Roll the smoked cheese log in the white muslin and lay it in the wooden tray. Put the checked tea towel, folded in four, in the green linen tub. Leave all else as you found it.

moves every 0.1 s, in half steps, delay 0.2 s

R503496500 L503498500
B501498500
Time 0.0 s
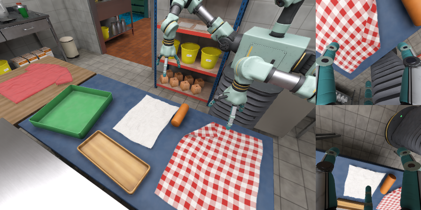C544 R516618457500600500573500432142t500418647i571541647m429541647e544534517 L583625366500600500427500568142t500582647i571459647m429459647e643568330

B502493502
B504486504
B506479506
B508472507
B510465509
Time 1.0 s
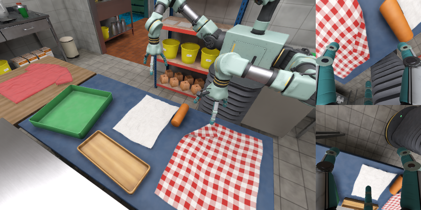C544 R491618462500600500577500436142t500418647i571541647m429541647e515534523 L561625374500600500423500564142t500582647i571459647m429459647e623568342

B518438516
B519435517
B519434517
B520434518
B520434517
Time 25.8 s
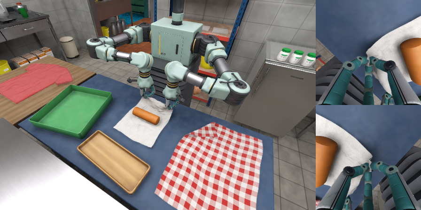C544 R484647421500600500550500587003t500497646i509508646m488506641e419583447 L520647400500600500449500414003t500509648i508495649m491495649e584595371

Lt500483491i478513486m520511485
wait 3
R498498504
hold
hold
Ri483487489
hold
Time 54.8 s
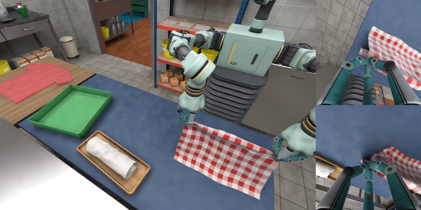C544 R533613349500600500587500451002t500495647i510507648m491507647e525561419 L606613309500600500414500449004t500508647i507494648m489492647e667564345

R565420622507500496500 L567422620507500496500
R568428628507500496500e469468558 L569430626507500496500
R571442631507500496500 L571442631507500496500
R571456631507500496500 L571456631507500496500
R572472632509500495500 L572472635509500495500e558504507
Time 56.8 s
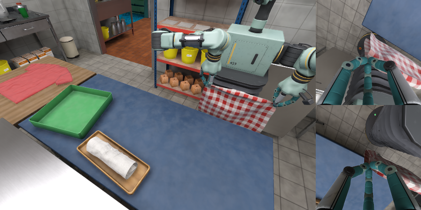C544 R566618409505599510587500451002t500495647i510507648m491507647e505572441 L640618370505599510414510450004t500508647i507494648m490492647e702574345

R441554394493500504500 L441556394493500504500
R441556391493500504500 L440556393493500504500
R440558390 L440558390493500504500
R438558388494500503500 L438558388493500504500
R438558388494500503500 L437558387493500504500
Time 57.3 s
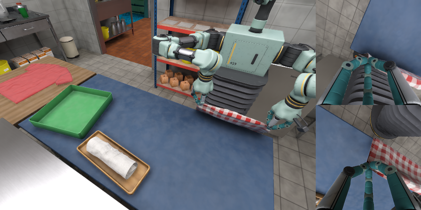C544 R554630388503600506587500451002t500495647i510507648m491507647e507576437 L628630348503600506414506449004t500508647i507494648m490492647e696578343

R438558388493500504500 L436556388
R441556391493500504500 L438554391494500503500
R444552397493500504500 L442552398494500503500
R456544416 L453544416
R468534435 L463536436496500504500
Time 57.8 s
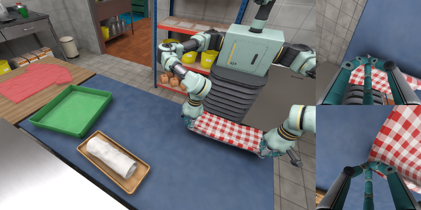C544 R539646360501600502587501451002t500495647i510507648m491507647e516584424 L613645320502600502414503449004t500508647i507494648m490492647e677585342

R478526455 L475526458
R484520468 L481520471
R488518475 L484516477
R488518478497500500500t500515492 L487516480t500485492i481513487m516511490
R492512485t500507495i488492492m511492493 L489512485t500492495i488509491m510508493
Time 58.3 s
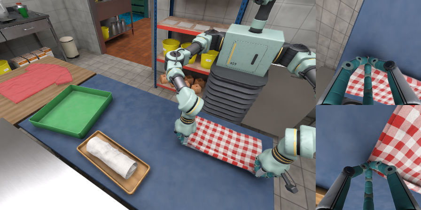C544 R532653347500600501587500451002t500495647i510507648m491507647e523587417 L606653308500600501414500449004t500508647i507494648m490492647e667588342

R496504493t500493498i501499496m499499497 Lt500505498i502501496m499501497
R499498499t500483500i509504499m490504500 L499498499t500514499i511495498m492497499
R500492500t500482500i510506499m489506500 L501492501t500515500i513494500m490495501
R503468503i510506501 L501466501i512494501
R507440507500498500500t500497500i503502501m497502501 L498440504500498500500t500504500i505497501m496498501
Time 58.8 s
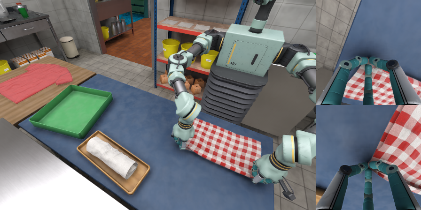C544 R530656344500600500587500451015t500484646i514508646m486508646e526589415 L604656304500600500414500449015t500517646i512493645m486492645e663590343

R522424524500492500500t500493500i507504500m493504500 L493424507500492500500t500509500i509495500m492495500
R542426543500484500500t500485500i513508500m486508500 L484426512500486500500t500516500i514492500m486492500
R568434568500476500500t500480500i517510500m483510500 L474434516500476500500t500515500i513492500m486492500
R585440584500470500500 L467440520500468500500m491495500
R599446596500464500500 L464444522500464500500
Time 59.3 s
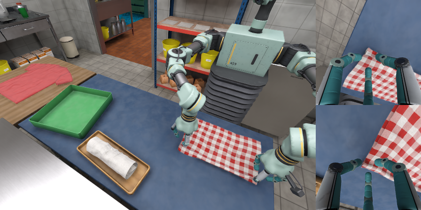C544 R534645347500600500589500455042t500470647i525514646m475514646e523582417 L602645304500600500416500446044t500531647i526485647m474485647e662583343

R605448600501462499500m497502500 L461446522500464500500
R606446601501462499500 L461446522500462500500
R606446601501462499500 L461448522500462500500
R606446601501462499500 L462446521500462500500e452480519
R601450595501464499500 L465450521500464500500e448484518
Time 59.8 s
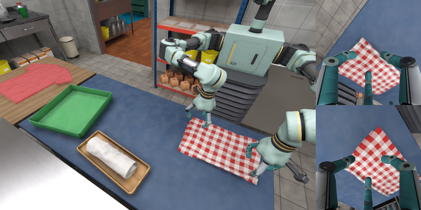C544 R557631369500600499599500483071t500456647i537521647m463522647e515572426 L593631309500600500436500423063t500540646i534480647m466480647e653575346

R571464565501476499500 L477464516500476500500
R535482533
R511494509
hold
hold
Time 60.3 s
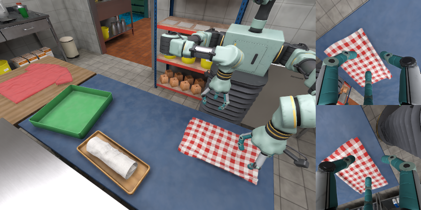C544 R572624384500600499600500502071t500456647i537522647m462522647e516568426 L587623312500600500452500412064t500540646i534480647m466480647e648572348

R529528479 L474528513
R557558456501498501500 L448556523
R578582440 L426582532499500499500
R578584437 L426584529
R573582444 L432582530
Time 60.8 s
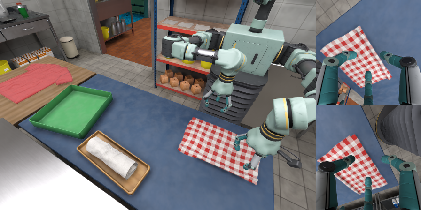C544 R579630379500600501600500503071t500456647i537522647m462522647e523574418 L581630314500600501452500412064t500540646i534480647m466480647e640577351

R563580453 L442578526499498501500
R544576468 L461576519
R526572481 L480572513
R512558492 L494558508
R504544499 L500544506
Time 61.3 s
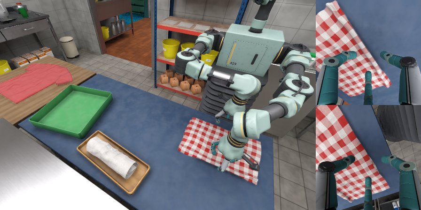C544 R592647368500600501600500503071t500456647i537522647m462522647e535584408 L568647318500600500453500412064t500540646i534480647m466480647e627586358

R501530501 L504528504
R501520504 L504518504
hold
hold
hold
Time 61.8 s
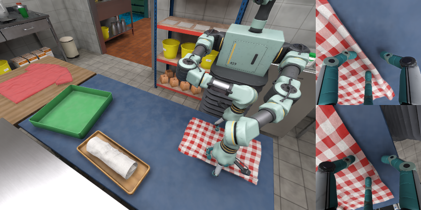C544 R593657367500600500600500503071t500456647i537522647m463521646e537591407 L567657319500600500453500412063t500540646i534480646m466480646e624592360

hold
R499504501t500505500i496498500m504498500 L505504506t500495500i496502500m504502500
R499504499
Ri496498500 L507504507
R499504499t500505500i496497500m504498501 L507502507t500495500i496502500m504502500
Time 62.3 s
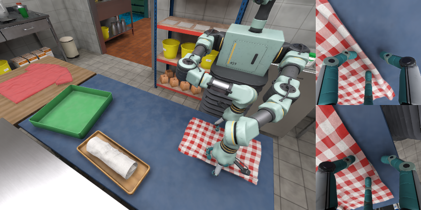C544 R593657367500600500600500503067t500458646i535520647m464521646e536591407 L567657319500600500453500412058t500537646i533481646m468482646e624592360

R499504499t500505500i496497500 L507502507
R497504497t500505500i496497500m504498501 Lt500496500i496502500m504501500
Rt500505500i496498500m503497500 L507502507t500496500m504501500
R497504500t500505500i496498500m503497500 Lt500496500i496501500
R497504500t500505500i496498500m503497500 L507502507t500496501i496501501m503501501
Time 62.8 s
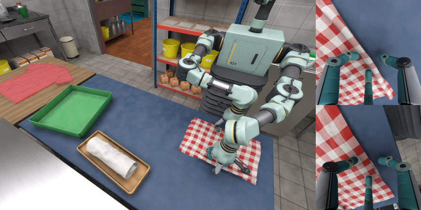C544 R593657366500600500600500503056t500464646i530517647m468520646e537591407 L567657320500600500453500412049t500531646i529484646m471484646e626592359

R497504500t500504500i496498500m503497500 Lt500496500i497501501m503501501
R499504499t500504500i496498500m503497500 L507502507t500495500i497501501m503501501
R499504499t500504500i496498500 Lt500494499i496502500m504502500
R497504497t500504501i496498500m503497501 L507504507t500495500i495502500m504502500
Rt500504501i496498500 L507504507t500495500m504502500
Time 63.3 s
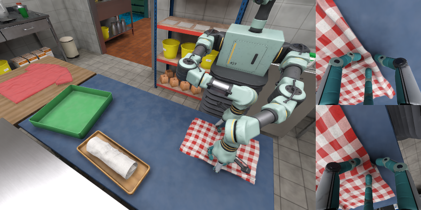C544 R592657365500600500600500503043t500471646i524514647m473517646e537591407 L568657321500600500453500412036t500523646i524487646m476487646e628592358

R497504500t500504501i496498500m502497501 Lt500496500i496502500m504502500
R499504499t500505500i496498500m503497500 L505502506t500495500i496501500
R497504497t500505500i496497500m503497500 L505502506t500496500i496501501m503501501
Rt500505500i496497500m503497500 L507502507t500496500i497501501m503501501
R499504499t500504500i496497500m503497500 Lt500495500i497501501m503501501
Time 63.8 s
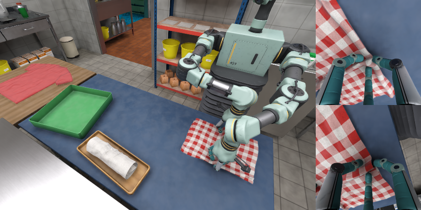C544 R592657364500600500600500503030t500478646i518511647m477514646e537591407 L568657321500600500453500412023t500516646i518490646m481490646e629593357

R499504499t500504501i495498500m503498501 L505504509i496502500m504501500
R499504499t500504501i495498500m503498501 Lt500495500i496502500m504501500
R499504499t500504501i495498500m503498501 L505504506t500495500i495502500m504501500
R499504499t500505500i495497500m504497500 L505504506t500495500m504501500
Rt500505500i495497500m504497500 L505504506t500494499i500499500m504501500
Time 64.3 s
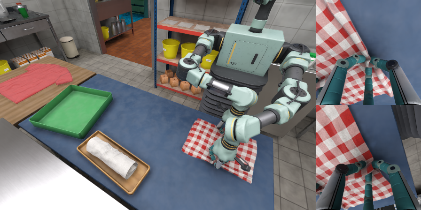C544 R591657363500600500600500503017t500486647i512507647m482511647e537590407 L569657322500600500453500412013t500510647i515493647m485492646e631593356

Rt500505500i495497500m504497500 L505504506t500493499m504502500
Rt500500499i494496499m504496500 Lt500498499i500499500m504502500
R500506503t500499499i493496498m500498499 Lm504502500
R500502503i492495498 L504500504m505502500
R499480501 L506478503t500492497i493503497m506503497
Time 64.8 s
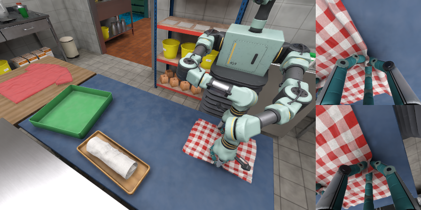C544 R591657363500600500600500503011t500488647i509505648m485511647e537590407 L569657323500600500453500412010t500508648i516492647m488494647e631593355

R499454501i493496499 L504452502t500487494i487506494m511506493
R501430501t500505498i493496495m506496498 L503430503t500484492i482509490m516509489
R501420504t500511495i487492490m513492494 L503422506t500486492
R503420506t500515493i483490486m517490491 L503420506
R500426503 L504426504
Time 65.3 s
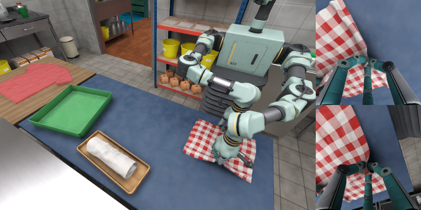C544 R591648363500600500600500503005t500488646i503503647m487508645e537584407 L569648323500600500453500412005t500504646i513493646m491492646e633587354

R501450501 L503448503
hold
hold
hold
hold
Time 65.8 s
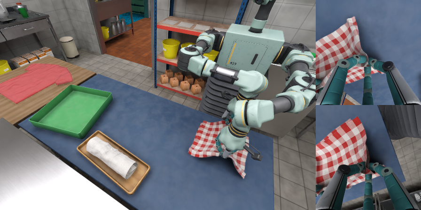C544 R591638363500600500600500503004t500489646i503504647m488508645e537577407 L569638323500600500453500412005t500504646i513493646m491492646e633580354

R492456512500488500500 L509458510500490500500
R482416522500478500500 L519418518500478500500
R472390531499466501500 L527390524499466501500e530444489
R469394540500460500500 L533392530500460500500e529450490
R463404545500452500500 L537404534500452500500e537454490
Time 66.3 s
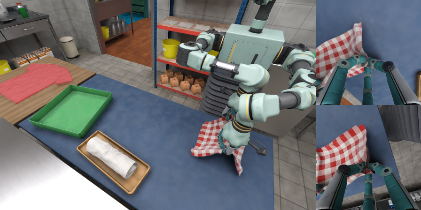C544 R588627365500600500599500514004t500489646i503504647m488508645e534569410 L571627325500600500463500407005t500504646i513493646m491492646e636574353

R457412548501446499500 L541414539500446500500e537460488
R454424547500440500500 L543426544500442500500e543466488
R453434546500438500500 L543436547501440499500
R453448543500438500500 L544448552501438499500
R453458540501438501500 L544458557501436499500
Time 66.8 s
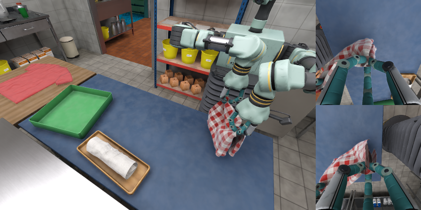C544 R580609374500600500587500549004t500489646i503503647m488507645e528556419 L579610332500600499499499400004t500504646i513493646m491492646e645566350

R453468535501438501500 L544466560500436500500
R455474531501438501500 L542474564500438500500
R456480526501438499500 L541482568501438501500
R459486524501438499500 L536486572501438501500e524508491
R464488520500438500500 L533488575501440499500e519506494
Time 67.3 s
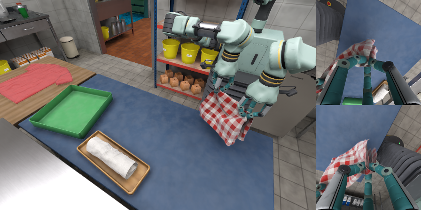C544 R568601383500600500550500587004t500489646i503503647m487507645e519548432 L589601346500600499550499413004t500504646i513494646m492491646e656564347

R467490517500440500500 L531490575501442499500e513502496
R473492512500446500500 L527494571501446499500e506506497
R476494509500450500500 L523496566500448500500e501506499
R481496506499454501500 L518496565500452500500e497504500
R483496505500456500500 L516496564500454500500e490506501
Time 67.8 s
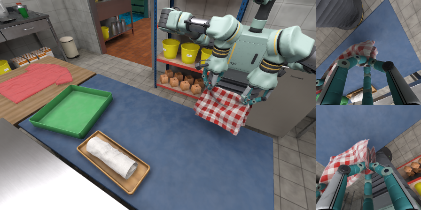C544 R561600386500600500511500599004t500489646i503503647m487506645e515546438 L595600361500600499580500440004t500504646i513494646m492491646e659565346

R486496505500456500500 L514496563503456500500e486506502
R486494505500460500500 L513496559503460500500e486506502
R490496504499472501500 L510496540501472499500e491498502
L506496522500486500500
R501498501
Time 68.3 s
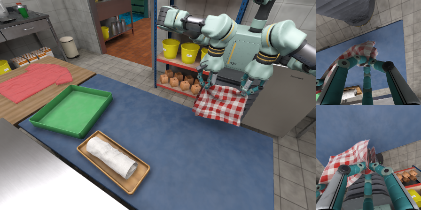C544 R556599387500600500476500597003t500489646i503503647m488506645e513545442 L598599375500600500596500472004t500504646i513494646m492491646e657565346

L503498500
hold
hold
hold
hold
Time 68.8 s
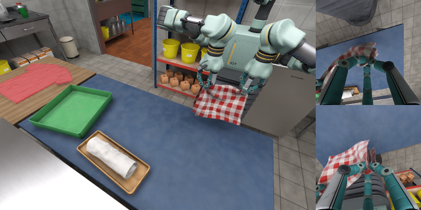C544 R556599386500600500474500597003t500489646i503503647m488506645e513545442 L599599375500600500597500474004t500504646i513494646m492491646e657565346

hold
hold
hold
hold
hold
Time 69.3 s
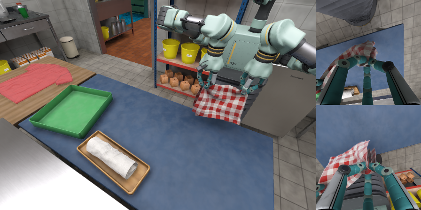C544 R556599387500600500474500597003t500489646i503503647m488506645e513545442 L599599375500600500596500474004t500504646i513494646m492491646e657565346

hold
hold
hold
hold
hold
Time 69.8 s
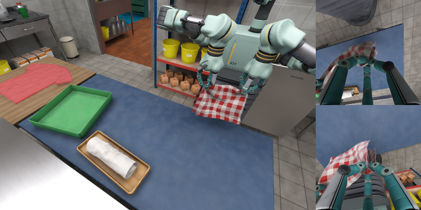C544 R556599387500600500475500597003t500489646i503503647m488506645e513545442 L599599375500600500596500474004t500504646i513494646m492491646e657565346

hold
hold
hold
hold
hold
B500498500
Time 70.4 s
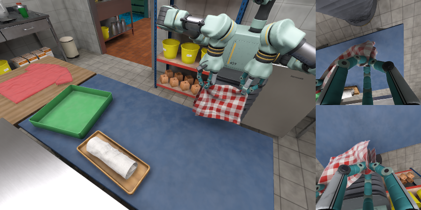C544 R556599387500600500475500597003t500489646i503503647m488506645e513545442 L599599375500600500596500474004t500504646i513494646m492491646e657565346

B501494500
B502488500
B502482500
B503476500
B504470500
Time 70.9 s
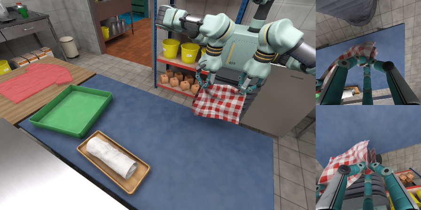C544 R553599388499600500474500597003t500489646i503503647m488506645e509545443 L595599376500600500596500474004t500504646i513494646m492491646e653565348

B505464500
B505460500
B506455500
B507451500
B507446500
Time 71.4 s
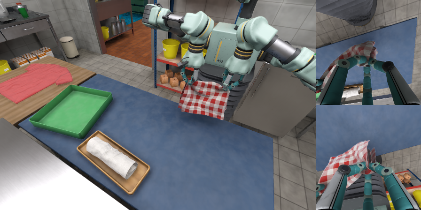C544 R537599394500600500475500597003t500489646i503503647m488506645e496545449 L579599383500600500596500474004t500504646i513494646m492491646e639565353

B507442499
B508439499
B509436500
B509433500
B509431500
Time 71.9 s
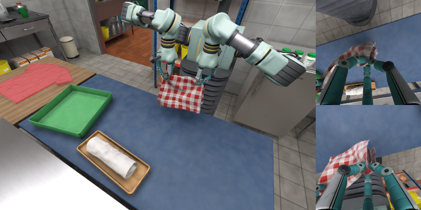C544 R505599407500600500475500597003t500489646i503503647m488506645e462545462 L547599395500600500596500474004t500504646i513494646m492491646e605565366

B509430500
B510428500
B510427499
B510427499
B509428500
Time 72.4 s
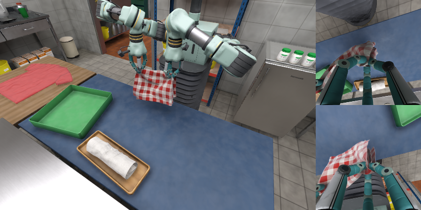C544 R473599419500600500475500597003t500489646i503503647m488506645e434545473 L516599408500600500596500474004t500504646i513494646m492491646e578565377

B509429500
B509430500
B509431500
B509433500
B509436500
